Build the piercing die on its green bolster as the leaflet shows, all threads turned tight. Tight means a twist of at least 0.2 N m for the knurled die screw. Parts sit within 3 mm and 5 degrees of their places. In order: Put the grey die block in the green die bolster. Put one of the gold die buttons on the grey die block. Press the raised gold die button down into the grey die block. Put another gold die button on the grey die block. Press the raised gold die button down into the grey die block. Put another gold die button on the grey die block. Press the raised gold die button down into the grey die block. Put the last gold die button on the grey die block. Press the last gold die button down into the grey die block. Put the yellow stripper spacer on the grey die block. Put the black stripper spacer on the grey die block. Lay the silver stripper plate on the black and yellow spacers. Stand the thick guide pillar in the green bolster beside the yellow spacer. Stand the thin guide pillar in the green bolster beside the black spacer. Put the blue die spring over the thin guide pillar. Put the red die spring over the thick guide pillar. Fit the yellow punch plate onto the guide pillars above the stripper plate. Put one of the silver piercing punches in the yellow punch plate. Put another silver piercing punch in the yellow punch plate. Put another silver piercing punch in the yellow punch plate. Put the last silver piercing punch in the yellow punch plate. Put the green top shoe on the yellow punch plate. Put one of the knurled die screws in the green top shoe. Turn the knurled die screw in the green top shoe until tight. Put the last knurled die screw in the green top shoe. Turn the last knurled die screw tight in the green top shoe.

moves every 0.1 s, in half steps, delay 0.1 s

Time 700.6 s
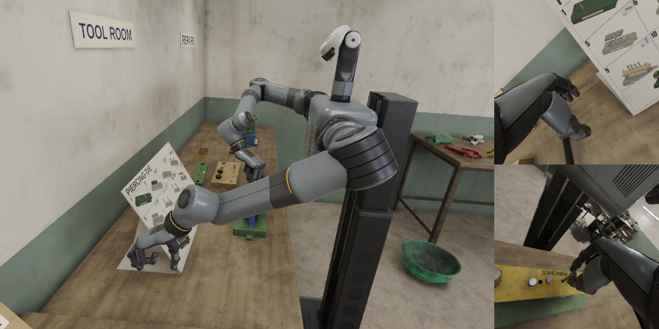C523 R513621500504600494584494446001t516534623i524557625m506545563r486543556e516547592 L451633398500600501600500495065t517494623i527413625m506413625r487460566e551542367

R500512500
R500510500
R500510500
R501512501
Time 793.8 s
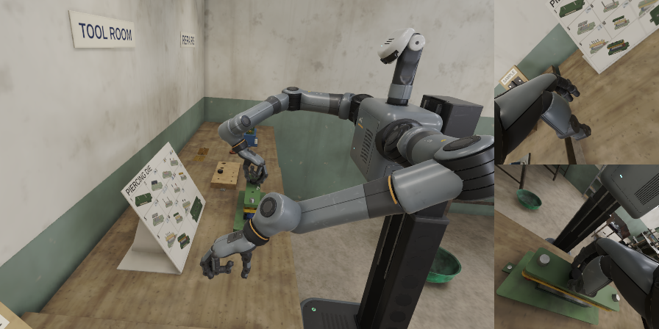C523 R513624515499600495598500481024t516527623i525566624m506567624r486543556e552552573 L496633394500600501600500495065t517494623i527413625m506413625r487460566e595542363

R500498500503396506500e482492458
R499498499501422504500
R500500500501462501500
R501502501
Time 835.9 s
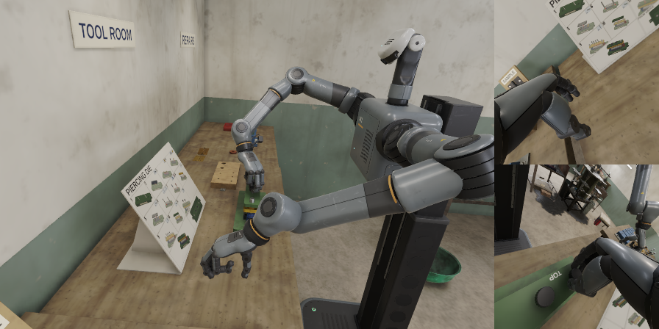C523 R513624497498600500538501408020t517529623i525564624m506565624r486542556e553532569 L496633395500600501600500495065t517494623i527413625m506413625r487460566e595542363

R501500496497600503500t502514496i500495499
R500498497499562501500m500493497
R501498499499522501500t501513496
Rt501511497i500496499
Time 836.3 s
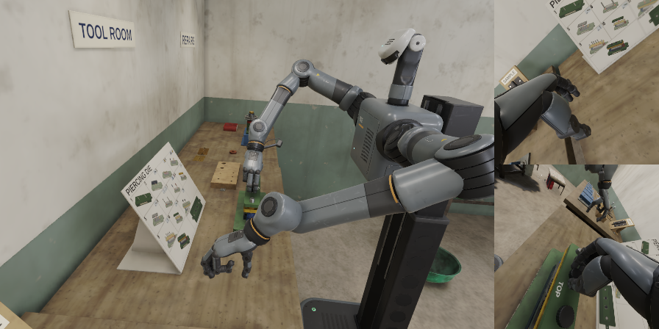C523 R514624497498600500482499402019t517529623i525564624m506565625r486542556e560525577 L496632395500600501600500495065t517494623i527413625m506413625r487460566e595542363

Rm500494498
R501500499500498500500t501508498i500498499m500496498
R501500499500494500500t500503500i500499500m500499500
R501498499500482500500t500499500i500501500m500501500
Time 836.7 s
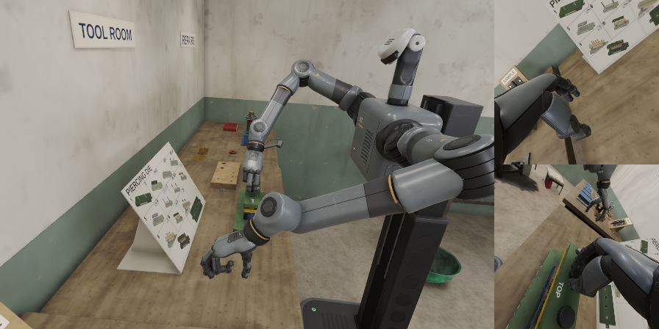C523 R514624496498600500481499402020t517528623i525564624m506565624r486542556e560525578 L496633395500600500600500495065t517494623i527413625m506413625r487460566e595542363

R501500499503448500500t500499500i500501500m500501500
R500500500503414500500t500499500i500502500m500502500
R499500501503396500500t500498500i500503500m500502500
R497500503503392500500i500502500e458534434
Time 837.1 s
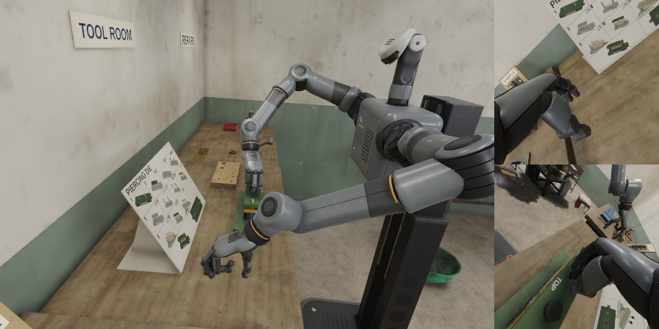C523 R514624497497600500526500404024t517526624i525566624m506567625r486542556e557529575 L496632394500600500600500495065t517494623i527413625m506413625r487460566e595542363

R499502501503392500500
R499500501503392500500m500502500r500499502
R499500501504392499500i500501501r500499505e472522406
R499500501506394500500r500498506
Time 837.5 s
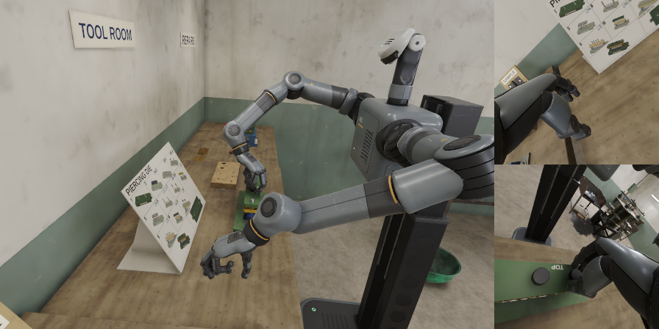C523 R513624497497600499582502443027t517525624i525567624m506568625r487542557e549536560 L496633394500600500600500495065t517494623i527413625m506413625r487460566e595542363

R497500500504394501500i500502500r500498506
R497500500504392501500i500501500r500499505
R499498499504392501500r500500504
R499498499504392501500
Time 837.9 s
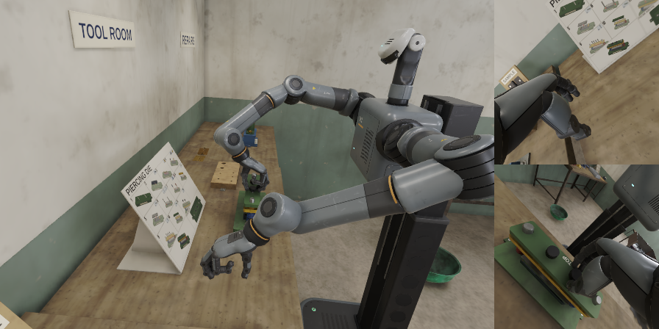C523 R513624497497600499596503527028t517525623i526569625m506570625r487540564e546539543 L496633394500600500600500495065t517494623i527413625m506413625r487460566e595542363

R499500499504392501500e510466446
R499500499504394501500r500500501
R499498499504394501500
R499498499504394501500
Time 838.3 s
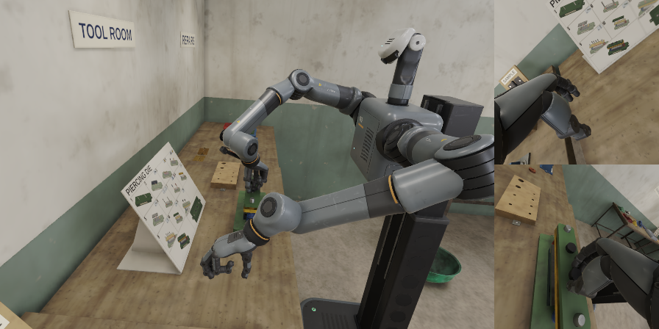C523 R512624497498600499548502588028t517525623i526569625m506570625r487540566e548532532 L496633394500600501600500495065t517494623i527413625m506413625r487460566e595542363

R499498499504394501500
R501500499504402501500e523446497
R501500499503438500500
hold
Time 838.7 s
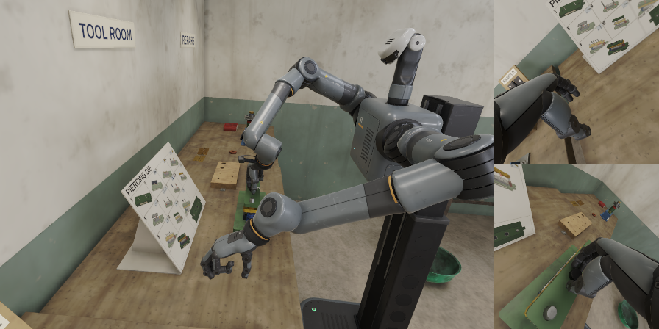C523 R512624496497600500477500597028t517525623i526569625m506570625r487540567e552522530 L496633394500600501600500495065t517494623i527413625m506413625r487460566e595542363

R500500500500498500500
hold
Rt500502500i500497500m500497500
R501498501500504500500i500498500m500498500
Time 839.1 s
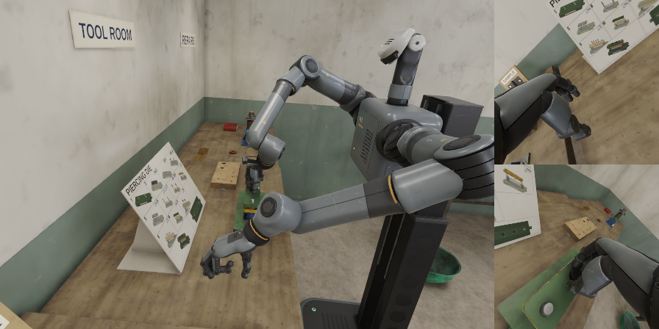C523 R512624496497600500473500596028t517525623i526569625m506570625r487540567e553520531 L496633394500600501600500495065t517494623i527413625m506413625r487460566e595542363

R501498501500506500500t500507499i500496499m500496499r500500498
R500500503500506500500t500501500i500499500m500499500r500501500
R500502503500514500500t500505499i500497499m500497499r500500499
R500500503497548500500t501510497i500495499m500495498r500500497
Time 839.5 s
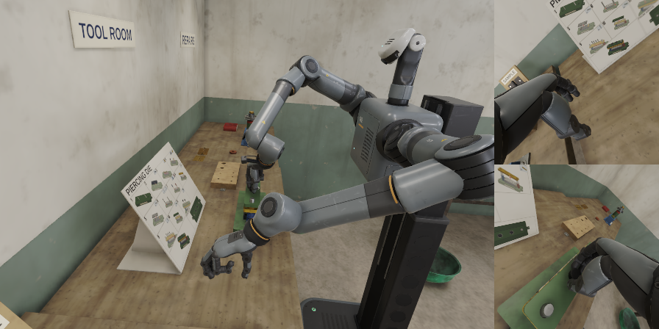C523 R513624496497600500476500597023t517527623i525566624m506566624r487540566e553520531 L496633394500600501600500495065t517494623i527413625m506413625r487460566e595542363

R500500503497584500500t501515496i499493498m500493497r500500497
R499500504497602500500r500500497
R499500504497608500500i499494498r500500497
R501500504497608500500m500494499
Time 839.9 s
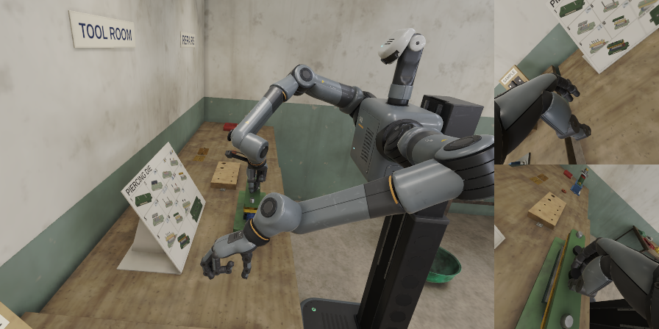C523 R513624497497600500537501593020t516528623i525564624m506565623r487540563e550528531 L496633394500600501600500495065t517494623i527413625m506413625r487460566e595542363

R501500504496608499500t503514497r500500497e488538530
R501500504496608499500r500500497
R501500504497608500500
R503500503497606500500
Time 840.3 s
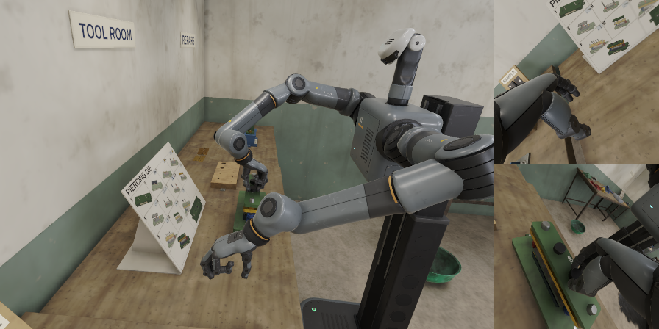C523 R513624497498600500588502548019t516528623i525564624m506564624r487540559e547537536 L496633394500600501600500495065t517494623i527413625m506413625r487460566e595542363

R504502504497608500500t503512497i500496500m500496499r500501498
R504502504494608500500t503510498m500497499e510490585
R504500501494608500500t503509498i500497500r500501499
R504500501497608500500t503507498i500498499m500498499r500502499
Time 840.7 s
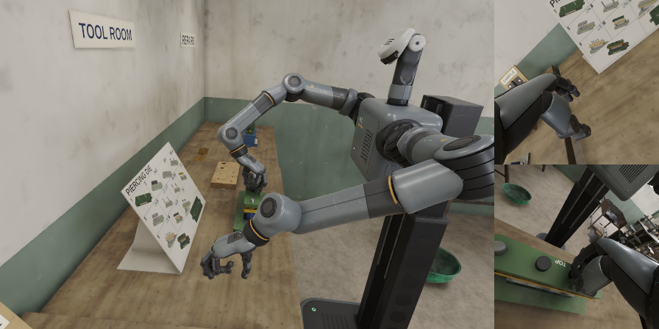C523 R513624497497600500593503463020t516528623i525564624m506565624r487541557e547538552 L496633394500600501600500495065t517494623i527413625m506413625r487460566e595542363

R504502501497608500500t502505499i500499500m500499500r500501500
R504502501496608499500t502504499r500500501
R506500500494608500500t502505499r500499502e542466571
R504500499496608501500t502507499i500497499m500498499r500500501
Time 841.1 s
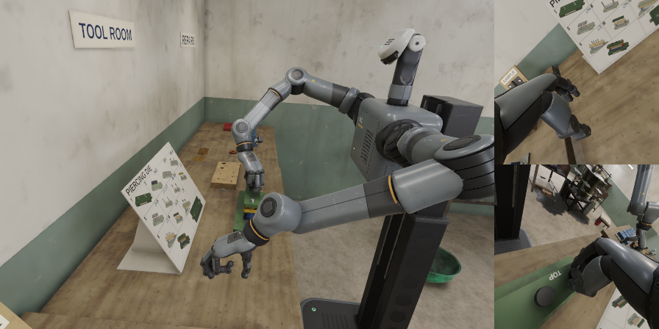C523 R513624497498600500539501408021t516528623i525565625m506565625r487542557e553533570 L496633394500600501600500495065t517494623i527413625m506413625r487460566e595542363

R504500499497602500500t502506499i500498499
R501500499497564500500t501505499
R501500499499524501500
Rt501506499m500496499
